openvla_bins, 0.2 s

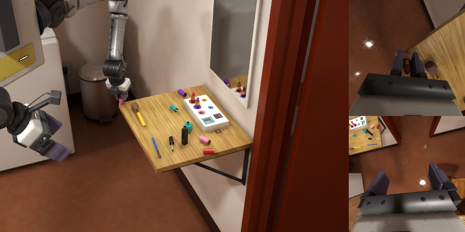R -275 57 1109, 61 44 66, 37 58 -73, 94. L -231 -88 2066, 10 62 78, 92 23 -30, 20. Base. Camera 2016, 1 -81 -58

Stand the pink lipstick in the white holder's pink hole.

128 128 128 128 128 128 255 128 127 127 128 128 128 45 128 128 128
